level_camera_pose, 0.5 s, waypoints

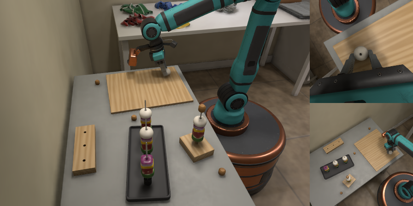R 48 623 1030, 31 95 -1, -4 0 -100, 41. Camera 660, 0 63 78, 100 0 0
R512656508531595499496500400041

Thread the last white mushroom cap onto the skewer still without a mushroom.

R510636488531595499496500400036
